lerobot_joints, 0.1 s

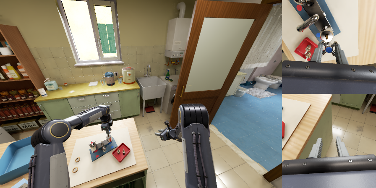R joints -9 47 -38 109 -73 -45 34, 561 -225 140, 64 43 -64, 56 -83 0, 34. L joints 5 55 18 65 -38 68 -76, 608 181 167, 0 0 -100, 99 -14 0, 30. Torso joints 522. Base. Camera 64 -12 822, 85 -12 -51, -13 -99 0
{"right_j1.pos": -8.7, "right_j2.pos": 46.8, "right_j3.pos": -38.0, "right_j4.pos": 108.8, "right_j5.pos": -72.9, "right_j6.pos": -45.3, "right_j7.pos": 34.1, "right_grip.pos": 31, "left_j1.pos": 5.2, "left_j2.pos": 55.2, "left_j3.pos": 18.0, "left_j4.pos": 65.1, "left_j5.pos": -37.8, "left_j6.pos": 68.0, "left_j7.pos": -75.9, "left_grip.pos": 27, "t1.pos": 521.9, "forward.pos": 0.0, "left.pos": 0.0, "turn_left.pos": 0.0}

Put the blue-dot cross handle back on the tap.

{"right_j1.pos": -8.7, "right_j2.pos": 46.8, "right_j3.pos": -38.0, "right_j4.pos": 108.8, "right_j5.pos": -72.9, "right_j6.pos": -45.3, "right_j7.pos": 34.1, "right_grip.pos": 31, "left_j1.pos": 6.6, "left_j2.pos": 54.0, "left_j3.pos": 19.5, "left_j4.pos": 66.5, "left_j5.pos": -38.7, "left_j6.pos": 68.4, "left_j7.pos": -83.7, "left_grip.pos": 0, "t1.pos": 521.9, "forward.pos": 0.0, "left.pos": 0.0, "turn_left.pos": 0.0}
